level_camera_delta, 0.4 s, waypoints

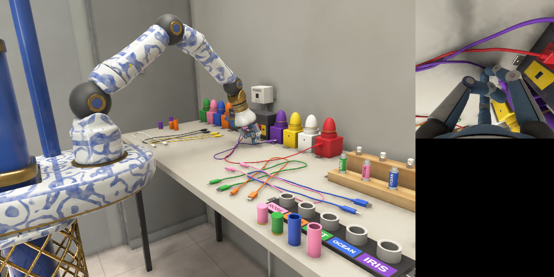R 165 347 1183, 30 95 10, 90 -32 29, 13, tips 0 28 102, 7 5 146, -6 3 145. Base. Camera 360, -2 26 97, 100 7 0

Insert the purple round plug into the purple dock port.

R487501466499488501487t500500500i496497498m503499499 B500500500
